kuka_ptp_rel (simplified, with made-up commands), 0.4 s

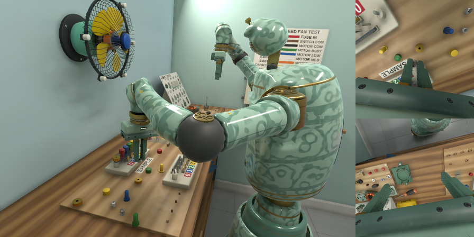R joints 148 60 -86 125 -101 141 -161, 333 -250 322, 0 0 -100, 0 100 0, 110. L joints 97 57 -78 106 127 -118 45, 515 295 95, 2 0 -100, 68 73 1, 11. Torso joints 212. Base. Camera 250 873 426, 23 -93 -30, -96 -26 6

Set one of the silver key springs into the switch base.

L: PTP_REL {A1 5.91, A2 -1.11, A3 -7.53, A4 17.64, A5 0.00, A6 5.28, A7 41.28}
L: GRIP(0.0)
